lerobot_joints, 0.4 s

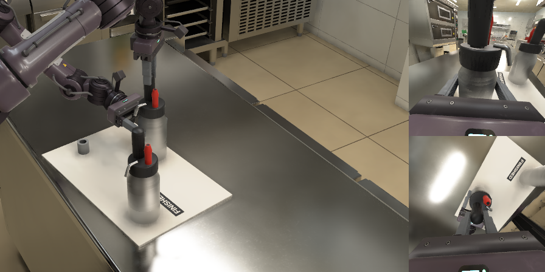R joints 119 8 -123 70 -73 36 24, 577 -69 1121, 0 0 -100, -81 -58 0, 28. L joints 72 23 -123 68 32 30 -96, 573 -84 977, 17 -97 -14, -98 -18 0, 76. Torso joints 811. Base. Camera -249 -1201 1890, 56 61 -56, 76 -65 4
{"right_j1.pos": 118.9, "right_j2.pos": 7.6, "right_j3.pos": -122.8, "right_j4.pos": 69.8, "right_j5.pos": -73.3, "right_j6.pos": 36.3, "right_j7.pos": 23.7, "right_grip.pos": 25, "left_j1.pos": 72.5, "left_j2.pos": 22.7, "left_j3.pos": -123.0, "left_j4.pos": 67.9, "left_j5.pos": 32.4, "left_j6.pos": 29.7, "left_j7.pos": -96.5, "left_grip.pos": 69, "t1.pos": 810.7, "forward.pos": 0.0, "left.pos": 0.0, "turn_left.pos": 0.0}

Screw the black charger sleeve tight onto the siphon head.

{"right_j1.pos": 119.0, "right_j2.pos": 7.3, "right_j3.pos": -123.0, "right_j4.pos": 69.5, "right_j5.pos": -73.4, "right_j6.pos": 36.7, "right_j7.pos": 70.7, "right_grip.pos": 15, "left_j1.pos": 72.7, "left_j2.pos": 22.6, "left_j3.pos": -123.1, "left_j4.pos": 68.0, "left_j5.pos": 32.2, "left_j6.pos": 29.5, "left_j7.pos": -96.5, "left_grip.pos": 61, "t1.pos": 809.9, "forward.pos": -0.1, "left.pos": 0.0, "turn_left.pos": 0.0}
